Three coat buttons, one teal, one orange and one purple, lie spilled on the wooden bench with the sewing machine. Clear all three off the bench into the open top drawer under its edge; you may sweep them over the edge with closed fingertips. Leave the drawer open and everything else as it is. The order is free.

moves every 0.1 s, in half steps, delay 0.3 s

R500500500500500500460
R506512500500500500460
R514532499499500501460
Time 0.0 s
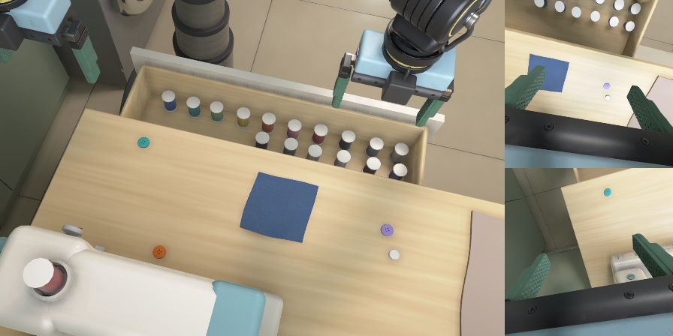C565 R439624344500600500597500476110e389580398 L551639339500600499597500476110e599596395

R524556498497500500460
R530572497497500500460
R531584499497498500460
R531586499497498500460
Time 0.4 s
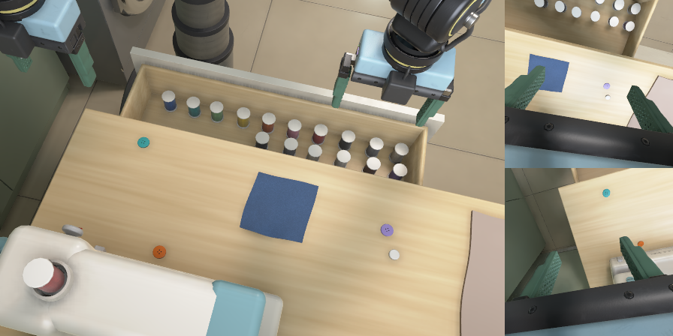C565 R441628344500600499597500475072e390581398 L551639339500600499597500476110e599596395

R530588497497500500460
R527588498497500500473
R525588499497500500500
R524588501497500500500
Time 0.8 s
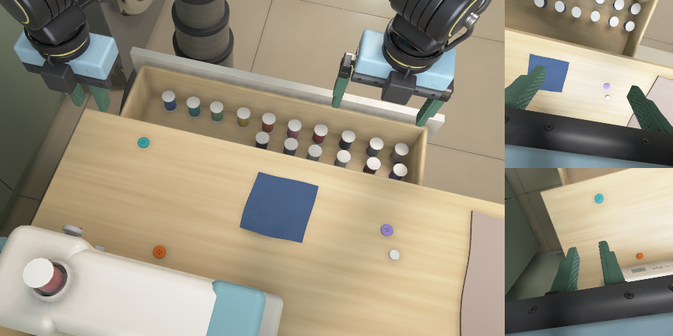C565 R449649343499600497597500476013e393592393 L551639339500600499597500476110e599596395

R520588499496498502500
R518588498
R514576499497500500500e517534494
R508556500
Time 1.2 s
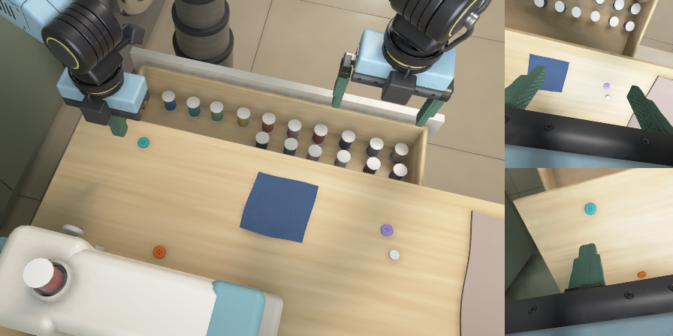C565 R454667343499600495597500476000e396599391 L551639339500600499597500476110e599596395

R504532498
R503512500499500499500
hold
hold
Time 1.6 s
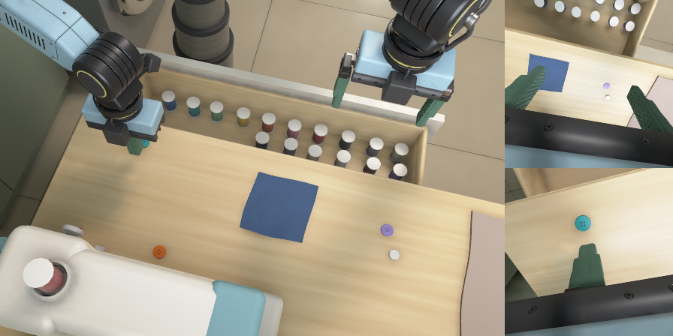C565 R456682342498600494597500477000e400608390 L551639339500600499597500476110e599596395

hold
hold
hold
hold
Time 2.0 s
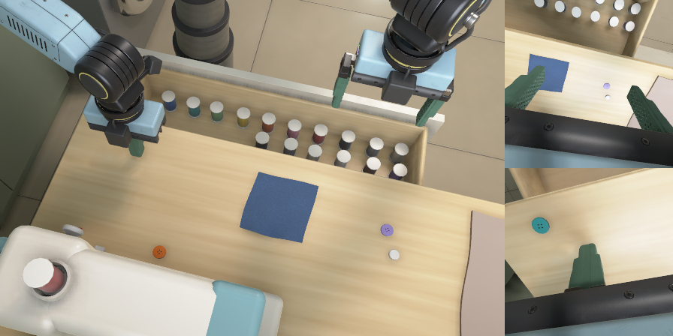C565 R457682343499600493597500477000e400608390 L551639339500600499597500476110e599596395

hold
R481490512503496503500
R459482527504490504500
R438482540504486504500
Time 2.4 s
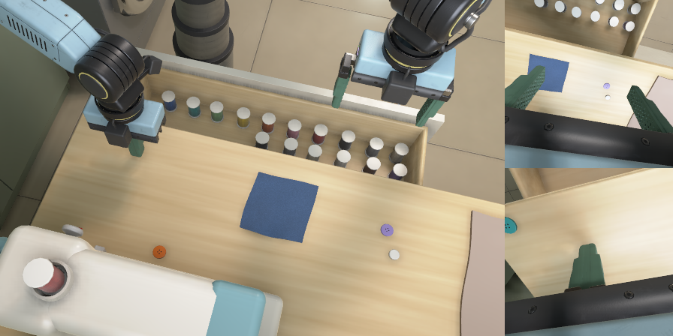C565 R457682343499600493597500477000e400608390 L551639339500600499597500476110e599596395

R423486551507486504500
R416496555509486505500
R419508555509486505500
R436518542504490504500
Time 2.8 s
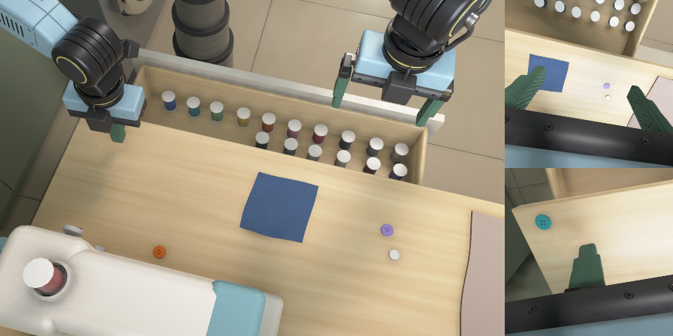C565 R444679351496600497599503486000e387604394 L551639339500600499597500476110e599596395

R461520527503494503500
R482514513
hold
R499500501
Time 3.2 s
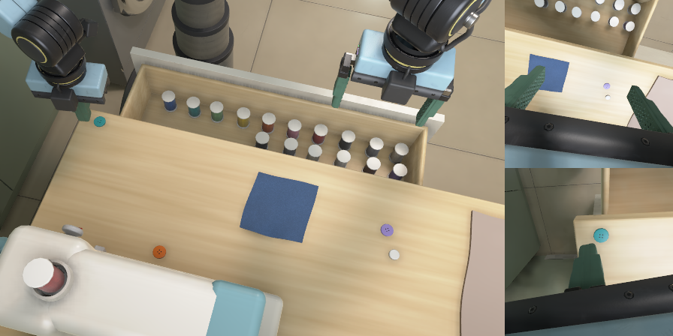C565 R431681360494600499600506493000e376604400 L551639339500600499597500476110e599596395

hold
R500502500
R501514499
R503526497 L497502497500500500460
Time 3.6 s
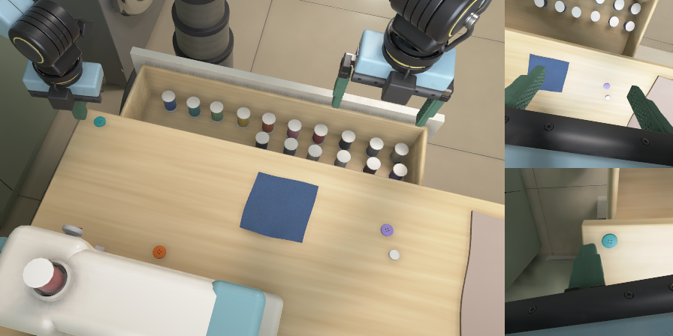C565 R429682361493600500600507494000e374605401 L551639339500600499597500476110e599596395

R504522498 L478506491500496503460
R507514498 L454512479500494506460
R518506498 L428520469500492508460
R532502497500498500500 L412528462502490510460
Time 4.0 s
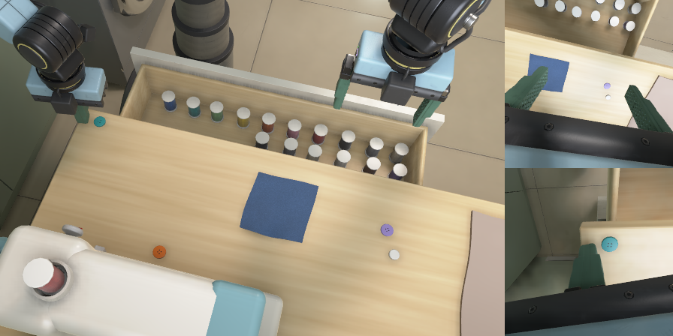C565 R430686361493600500600507494000e375606400 L550639338500600499597500476096e599596395

R548500495500492500500 L408532458502490510460
R559500495500484500500e546498477 L406534457500492508460
R566500496500474500500 L405534458499492510469e439502448
R569498496500466500500 L407536460499490510500e436506451
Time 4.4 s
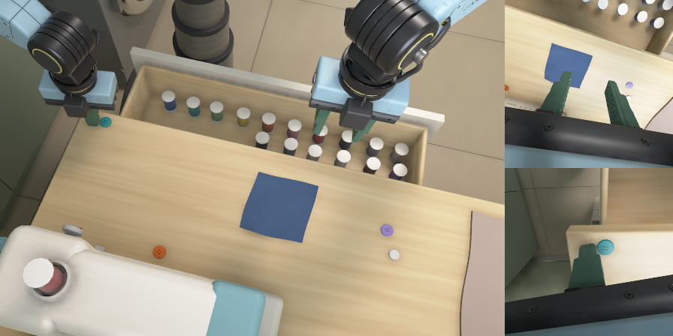C565 R435687360493600500600507495000e378608398 L534644331493600500598506483039e592595385

R568500500499466499500 L408538458500490508500e430510454
R561502505499468499500 L408538458500490508500e429518459
R553500508500472500500 L408538458499490510500e426522462
R543496510500480500500 L411542458499492510500e424520467
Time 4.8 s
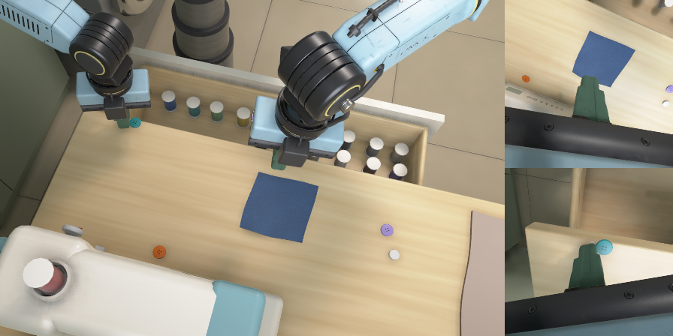C565 R452687359493600498598507519000e392608392 L511653321486599500599514490000e573597371

R517482514500490500500 L412546459499492510500
R495462517500496500540 L412544459499490510500
R481448526500500500540 L412546459499490510500
R476440535501500499540 L414550461499490510500
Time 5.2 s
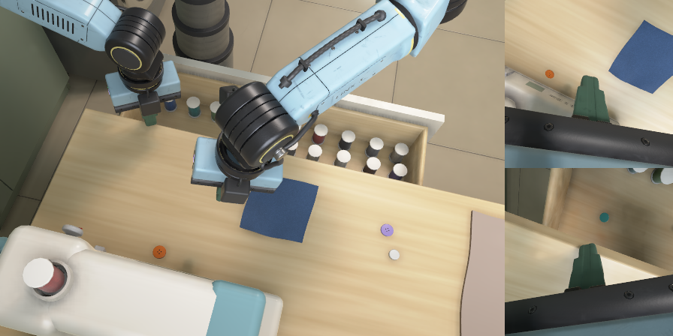C565 R460685361493600497594507534000e398608391 L491663312479598500598521497000e556602363

R472436539500500500540 L416556461499490510500
R472440539500500500540 L422556463499492507500
R474446536501500501540 L440548471499494507500
R478456529501500501540 L461534480499496504500
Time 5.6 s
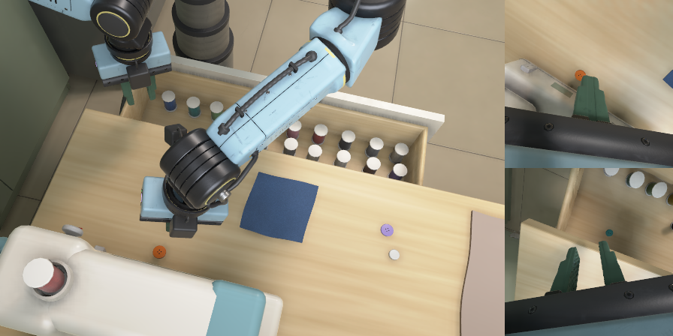C565 R455672369494600497593507535042e390599393 L472674303472596499596528505000e535611360

R491474516500500500539 L481518488
hold
R500500500
hold
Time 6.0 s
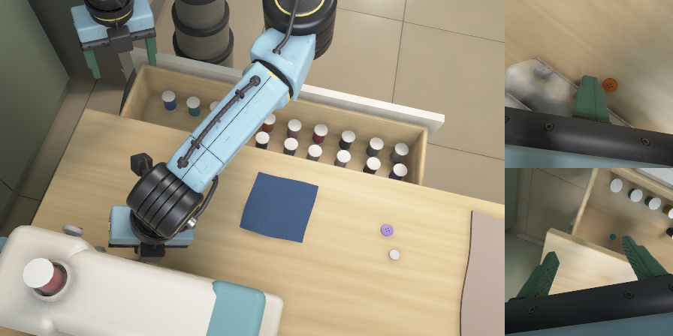C565 R451663374493600497593507535092e385594396 L462681299469595498595531508000e521617362

hold
hold
L504512498
L508524497
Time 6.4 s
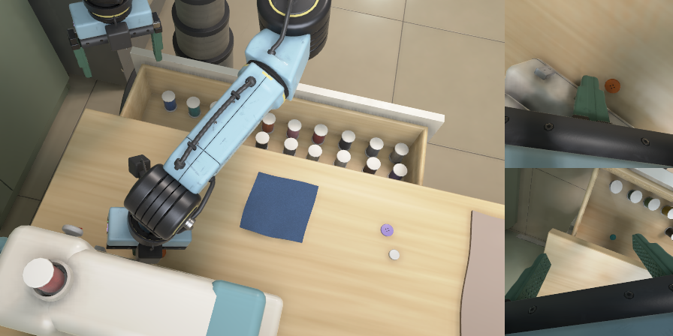C565 R451663375493600497593507535110e384594397 L462682299469595498595531507000e519618362

L507522498
L507512501500498500500
L514504499500494497500
L523502499500488494500
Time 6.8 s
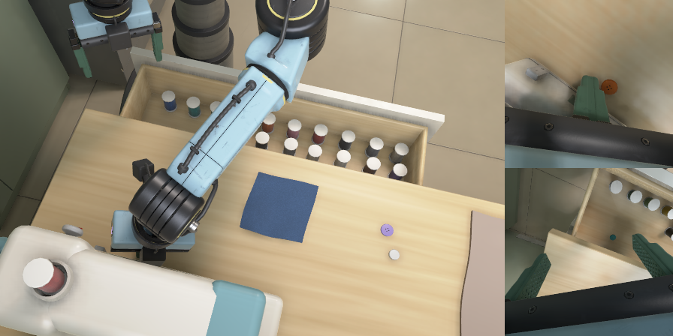C565 R451663375493600497593507535110e384594397 L463685298469595498595531507000e519619362

L525500499503480491500e524484498
L530502500502472489500
L531502502504468487500
L535502503504466487500
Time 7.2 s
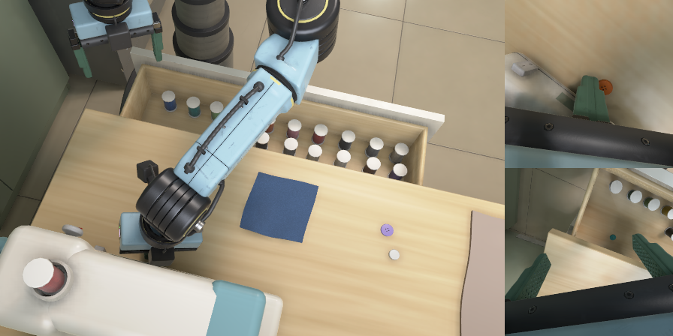C565 R451663375493600497593507535110e384594397 L467686298472596496595528514000e522620362

L536502506505466486500
L539502508507466487500
L536502511508466488500
R500500500 L534502513508466488500
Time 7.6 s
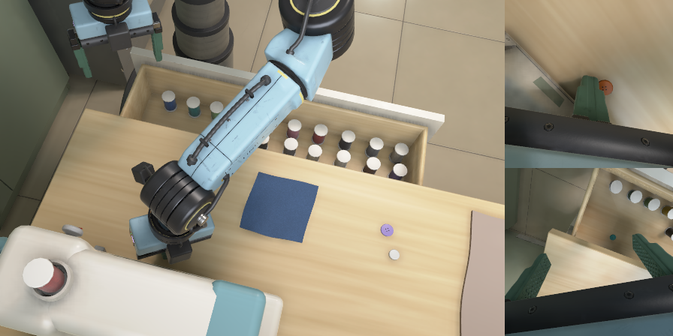C565 R451663375493600497593507535110e384594397 L475686299485599493590517541000e528616361

L535502516505466491500
L535500519504464496500e537482499
L538500521501462499500
L533500523500462500500
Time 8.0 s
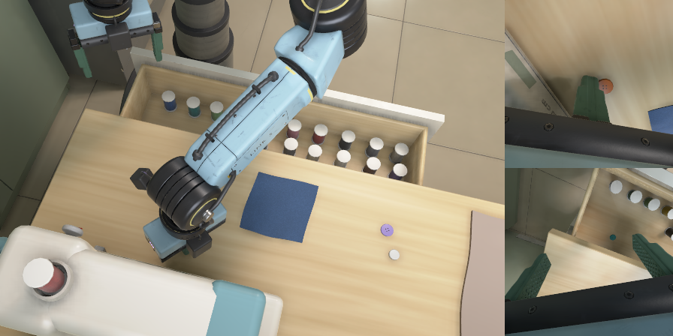C565 R451663375494600497593507535110e384594397 L481686301493600495579508561000e530614360

L529500527500464500500
L528500529501464499500
L528500534503466500500
L527500541501470501500
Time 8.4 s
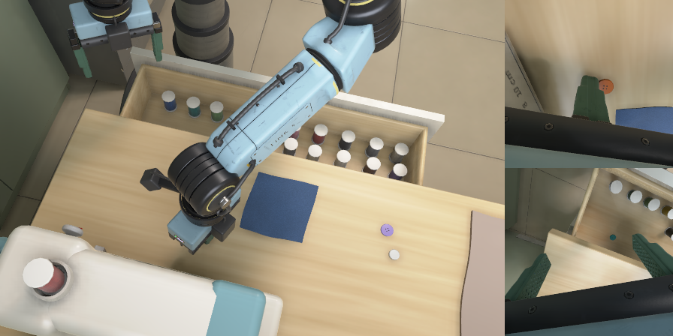C565 R451663375494600497593507535110e384594397 L490686307496600494556507583000e543610361

L526500554500482500500e550480508
L525500564e554480515
L527500568500498500500e552486515
L528500570e552486518
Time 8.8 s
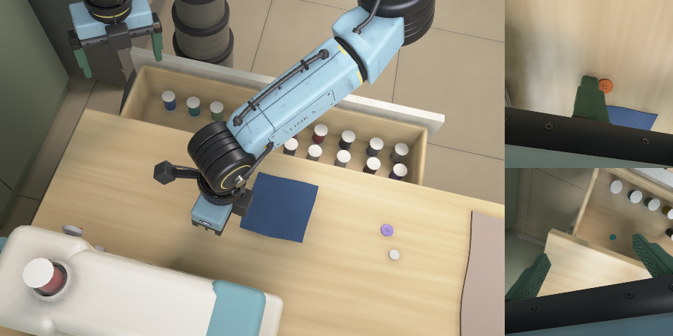C565 R451663375494600497593507535110e384594397 L496686316497600493537507593000e553607362

L527500568e550490519
L527500568e545490520
L525500564503500500500
L523500560
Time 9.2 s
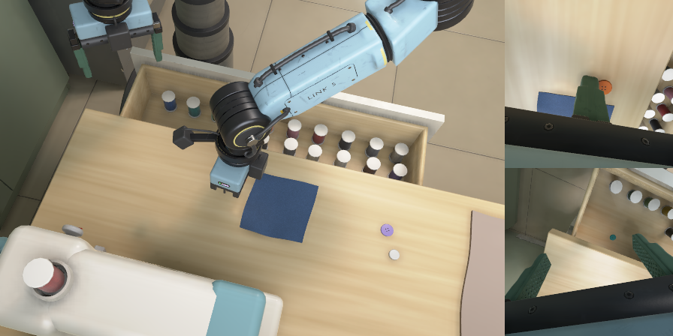C565 R451663375493600497593507535110e384594397 L501686329497600493536508593000e562604365

L520498549
L518498539
L520486513
L528474485500498500500
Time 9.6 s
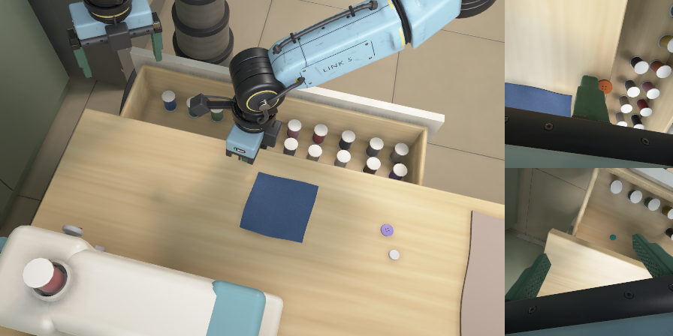C565 R451663375493600497593507535110e384594397 L507686344497600493536507593000e573603370

L547472461500494500500
L563478447500494500500e529488522
L573484439500496500500
L573488436500496500500
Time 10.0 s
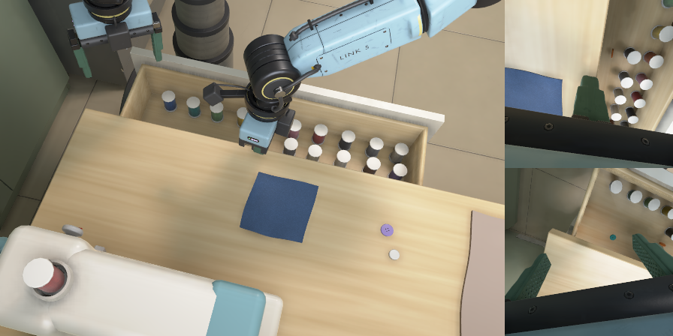C565 R451663375494600497593507535110e384594397 L514682342497600493534507594000e579601374

L574494438501494499500
L573498439500494500500
L573500439499494499500
L574502438499494499500e503500503
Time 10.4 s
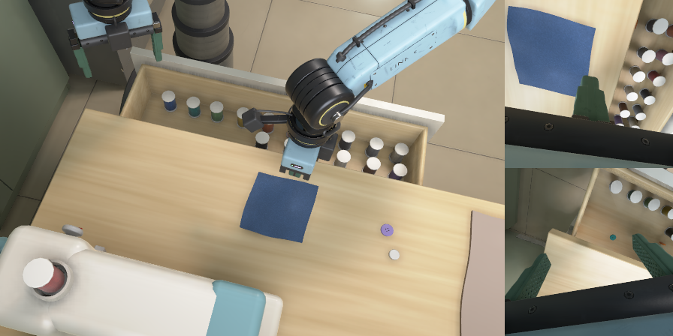C565 R451663375494600497593507535110e384594397 L528679331497600493531507595000e584600378

L574504438
L573508439500496500500
L573512439499494499500
L569514441499494499500
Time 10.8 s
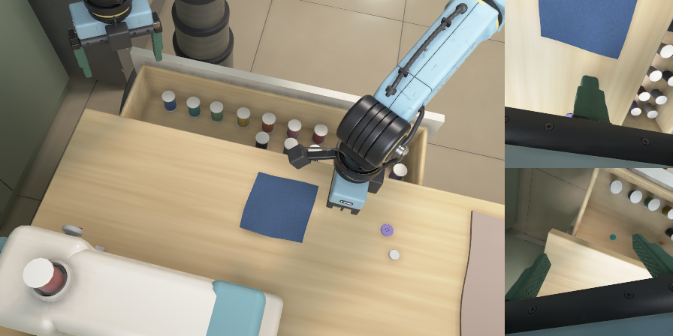C565 R451663375493600497593507535110e384594397 L544679317498600493527507596000e586602379

L554516454
L536516470
L516510485
L504502496
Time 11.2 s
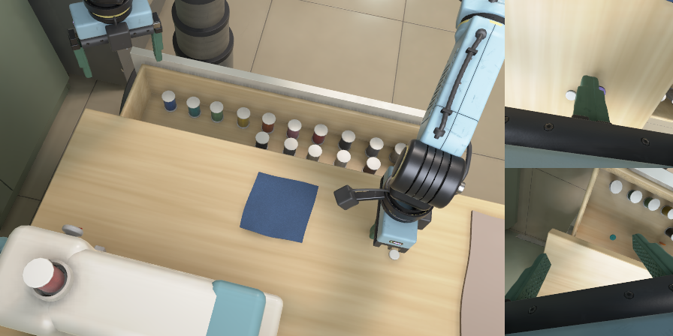C565 R451663375493600497593507535110e384593397 L561682304498600494523506597000e582606376

hold
hold
L500508503
L502514507
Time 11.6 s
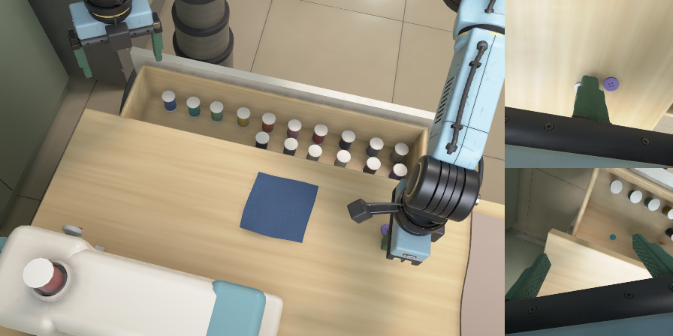C565 R451663375493600497593507535110e384593397 L563683302498600493524507597000e580607375

L502514510
L502510510
L506508520
L508504532e529488522
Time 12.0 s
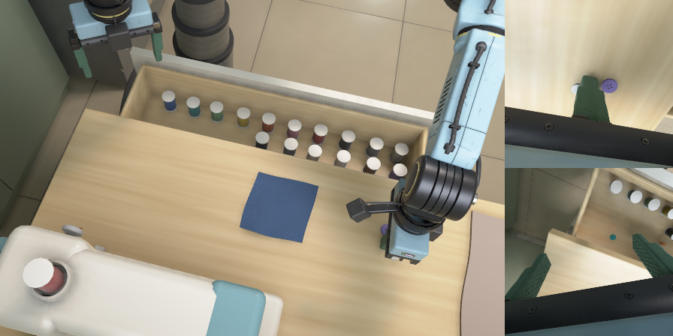C565 R451663375493600497593507535110e384593397 L563685303498600493524507597000e581608375

L512500546
L513500556
L515500563
L517500567
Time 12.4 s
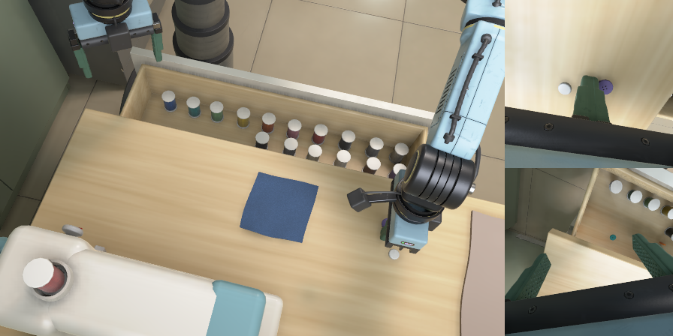C565 R451663375493600497593507535110e384594397 L565686309499600493524507597000e587606380

L515498566
L512500560
L510500551
L509496544501500501540
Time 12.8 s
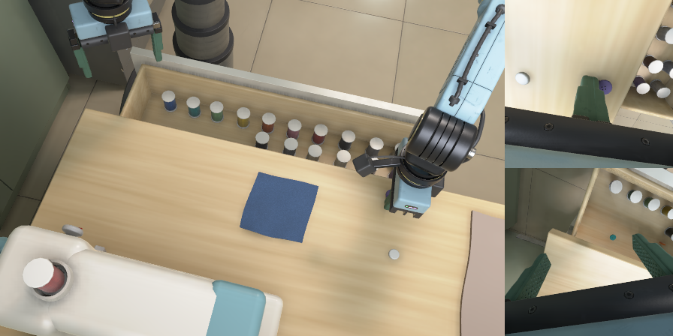C565 R451663375494600497593507535110e384594397 L568686324499600493524507597000e598606392

L498474534501500501540
L486452530500500500540
L472432539500500500540
L464420551501500499540
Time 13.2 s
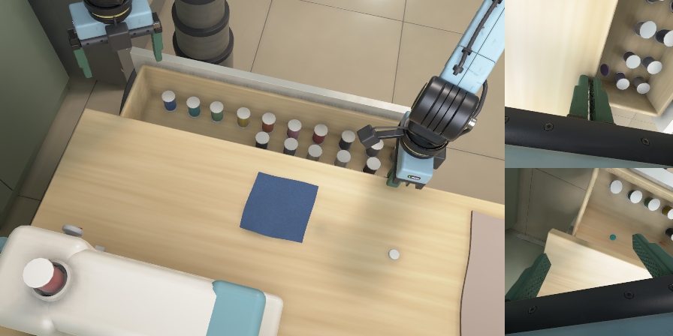C565 R451663375493600497593507535110e384594397 L570684334498600493524507597019e604606400

L465424549501500499540
L472440539501500501540
L484468523501500501534
hold
